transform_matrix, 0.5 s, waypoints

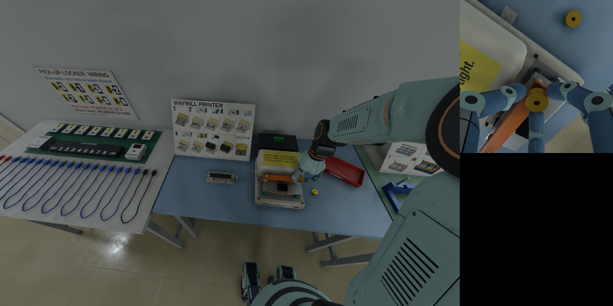R 400 -49 130, 0 0 -100, -100 -8 0, 27, tips 0 -22 146, 19 11 147, -19 11 146. Base. Camera 50 217 692, 63 6 -78, 9 -100 0
matrix: 0.077 -0.997 -0.003 0.400 -0.997 -0.077 -0.001 -0.049 0.000 0.003 -1.000 0.130; gripper: 0.027; thumb: 0.000 -0.022 0.146; index: 0.019 0.011 0.147; middle: -0.019 0.011 0.146
base: 0.000 0.000 0.000

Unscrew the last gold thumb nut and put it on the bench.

matrix: 0.404 -0.915 -0.003 0.400 -0.915 -0.404 -0.002 -0.049 0.001 0.003 -1.000 0.131; gripper: 0.007; thumb: 0.000 -0.018 0.146; index: 0.015 0.009 0.147; middle: -0.016 0.009 0.146
